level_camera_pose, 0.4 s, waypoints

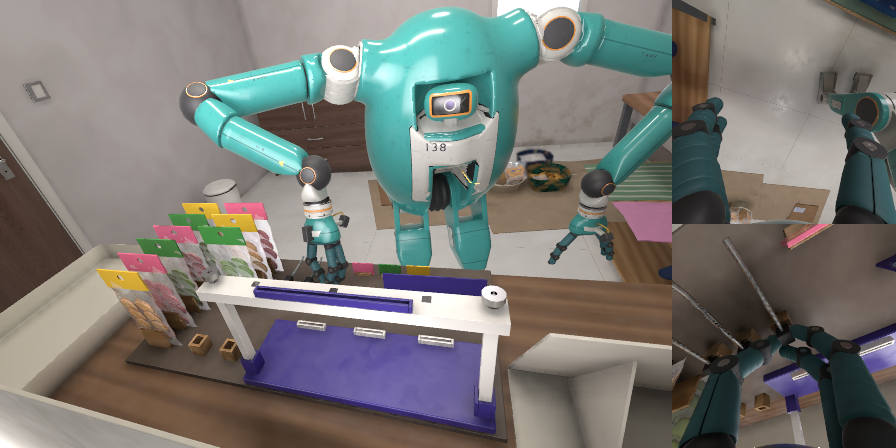R -107 484 570, -6 95 -29, 77 -14 -62, 1, tips 0 -11 145, 12 14 147, -12 1 144. L 590 709 785, 0 100 0, -100 0 2, 126, tips 0 75 145, 12 -74 147, -12 -74 147. Base. Camera 1298, -9 52 85, 98 18 0
R473621392494595471577486438001t500500500i500500500m500500500 L648677446500600500400500502126t500500500i500500500m500500500 B500500500

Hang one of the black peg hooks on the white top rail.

R473618392494595471577486438000t500511495i500484494m500498499
